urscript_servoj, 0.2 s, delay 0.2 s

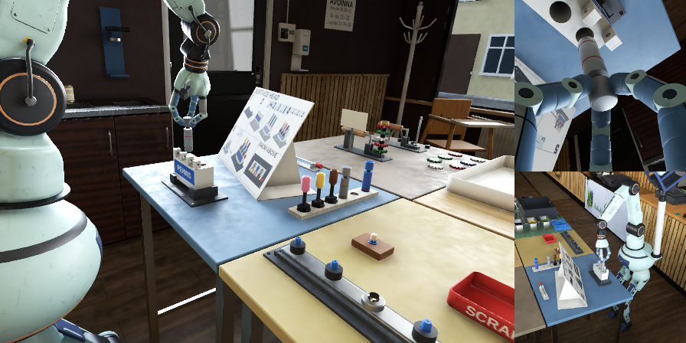R joints -8 5 121 26 43 -115, 373 136 196, 4 32 -95, -25 92 31, 17, tips 0 -15 145, 14 8 146, -15 9 145. Torso joints 256. Base. Camera -114 -675 378, 65 69 -33, 74 -67 4
servoj([-0.1470, 0.0956, 2.1142, 0.4499, 0.7446, -2.0008])
rq_move(225)
set_thumb([0.000, -0.015, 0.145])
set_index([0.014, 0.008, 0.146])
set_middle([-0.015, 0.009, 0.145])
set_torso([0.256])
set_base([0.000, 0.000, 0.0000])

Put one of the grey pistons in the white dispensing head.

servoj([-0.1576, 0.1285, 2.1009, 0.4260, 0.7396, -1.9731])
rq_move(203)
set_thumb([0.000, 0.014, 0.125])
set_index([-0.025, -0.014, 0.109])
set_middle([0.023, -0.011, 0.112])
